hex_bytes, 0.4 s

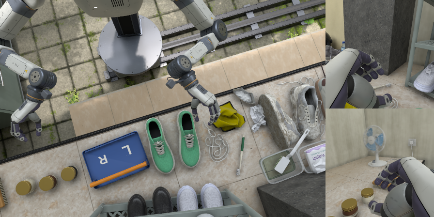R -496 865 10, 8 57 -82, -78 -47 -40, 32, tips 14 23 124, 21 69 125, 5 70 125, -13 70 122, -27 72 109. L 161 864 69, 8 57 -82, -85 47 25, 38, tips 15 -20 125, 21 -73 125, 4 -74 125, -12 -74 121, -27 -76 109. Base. Camera 1066, 0 99 13, 100 0 0

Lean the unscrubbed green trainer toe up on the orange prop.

800800800800800800AA180080080080080080080080080080080080080080080080080080080080080099A8008008008008008008008008008008008008008008006DFD297A4
